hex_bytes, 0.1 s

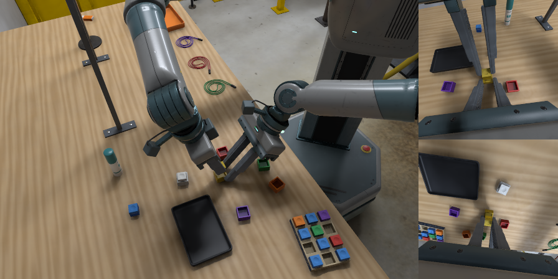R -3 656 439, 32 94 12, -36 0 93, 21. L 23 700 449, -56 80 -21, -36 0 93, 28. Camera 718, -3 78 62, 100 3 0

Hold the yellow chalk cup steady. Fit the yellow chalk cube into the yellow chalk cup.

800800800800800800FFF800800800800800800FD7
